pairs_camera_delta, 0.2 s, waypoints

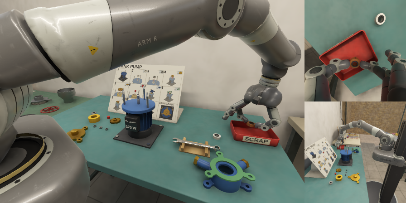R 414 95 618, -6 89 44, -62 -38 68, 25, tips 0 -26 158, 30 94 176, 0 22 160, -30 95 176. Camera 371, -2 -93 -36

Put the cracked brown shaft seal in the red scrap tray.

position x=+0 y=+0 z=+0 rotation rx=+0.2 ry=+0.1 rz=-0.1 grip=-15 thumb thumb_x=+0 thumb_y=+4 thumb_z=-2 index index_x=+0 index_y=+0 index_z=+0 middle middle_x=+0 middle_y=-8 middle_z=-3 ring ring_x=+0 ring_y=+0 ring_z=+0
